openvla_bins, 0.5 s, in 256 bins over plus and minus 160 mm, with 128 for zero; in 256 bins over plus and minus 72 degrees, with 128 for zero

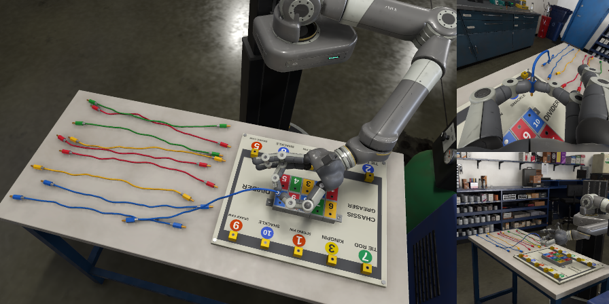R 127 106 875, -88 48 5, -43 -82 38, 4, tips 0 -15 158, 30 95 176, 0 12 161, -30 96 175. Base. Camera 919, 0 -56 -83

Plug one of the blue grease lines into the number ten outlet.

135 140 165 128 127 128 0 128 128 128 128 128 128 128 128 128 128 128 128 128 128 128
